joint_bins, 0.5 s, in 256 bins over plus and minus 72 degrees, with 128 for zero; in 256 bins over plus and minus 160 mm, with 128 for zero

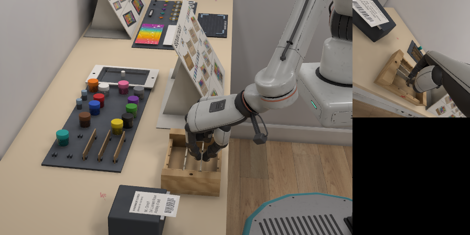R joints -50 35 100 -77 69 81, 552 322 60, 1 -32 -95, 95 -29 11, 0, tips 22 57 176, 23 76 178, 9 63 89, -14 60 80, -31 60 72. Torso joints 523. Base. Camera 801 1549 859, -13 -86 -49, -99 13 2

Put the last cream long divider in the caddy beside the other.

128 131 129 126 125 134 1 128 128 128 128 128 128 128 128 128 128 128 128 128 128 128 128 128 128 128
